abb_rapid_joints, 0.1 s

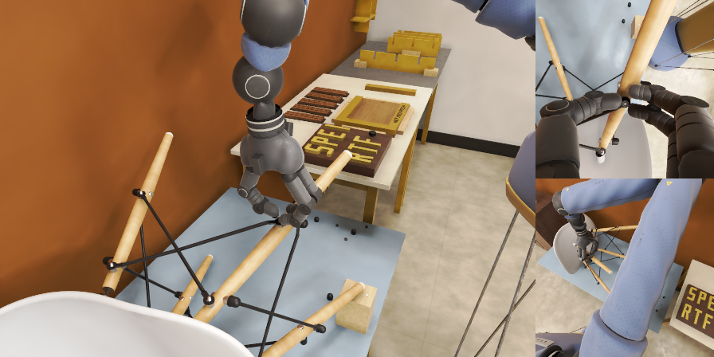R joints 115 28 -116 117 -70 22 28, 624 -94 433, -15 -3 -99, -84 53 11, 9, tips 0 -16 159, 15 14 160, -15 15 160. Torso joints 748. Base. Camera 686 528 889, -5 -86 -51, -100 6 0
MoveAbsJ [115.2,27.9,-116.2,117.2,-70.0,21.7,27.9], vmax, fine, tool0;
g_MoveTo 8.5;
Set_thumb [0.0,-16.1,158.6];
Set_index [15.2,14.4,160.1];
Set_middle [-15.2,15.5,160.2];
Set_torso [748.2];
Set_base [0.0,0.0,0.0];

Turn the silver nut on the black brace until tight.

MoveAbsJ [117.4,24.6,-118.8,117.3,-70.0,21.1,3.7], vmax, fine, tool0;
g_MoveTo 8.0;
Set_thumb [0.0,-15.4,158.6];
Set_index [15.2,14.3,159.6];
Set_middle [-15.2,15.7,160.3];
